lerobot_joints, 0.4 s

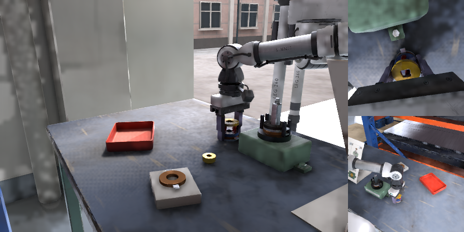R joints -46 102 93 130 83 80 25, 591 -117 14, 0 0 -100, 96 -29 0, 54. Torso joints 564. Base. Camera 1257 249 311, -72 -63 -30, -65 76 -3
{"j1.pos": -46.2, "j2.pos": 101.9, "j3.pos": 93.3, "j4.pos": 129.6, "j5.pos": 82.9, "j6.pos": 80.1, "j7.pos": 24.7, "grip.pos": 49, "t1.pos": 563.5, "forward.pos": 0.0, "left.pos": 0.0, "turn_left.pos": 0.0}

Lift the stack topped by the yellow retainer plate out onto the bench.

{"j1.pos": -46.1, "j2.pos": 101.9, "j3.pos": 93.4, "j4.pos": 129.5, "j5.pos": 82.9, "j6.pos": 80.2, "j7.pos": 24.8, "grip.pos": 63, "t1.pos": 563.8, "forward.pos": 0.1, "left.pos": 0.0, "turn_left.pos": 0.0}
